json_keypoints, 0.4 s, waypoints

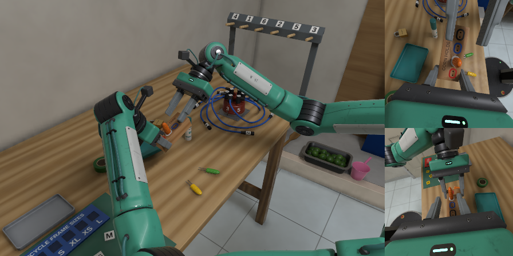R 691 100 223, -2 77 -64, 100 2 0, 40. L 704 150 148, 1 -63 -77, -100 0 -1, 49. Camera 180 559 648, 57 -59 -57, -72 -70 0
{"right": {"points": [692.8, 7.8, 299.1, 660.7, 99.5, 222.5, 721.0, 100.9, 222.5]}, "left": {"points": [703.1, 226.0, 241.2, 669.4, 150.2, 147.7, 738.9, 150.0, 148.6]}}

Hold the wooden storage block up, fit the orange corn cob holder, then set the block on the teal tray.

{"right": {"points": [691.9, 11.4, 291.0, 660.5, 103.4, 214.5, 720.8, 104.5, 214.7]}, "left": {"points": [699.4, 228.7, 241.8, 672.4, 149.9, 150.5, 731.9, 151.4, 151.0]}}
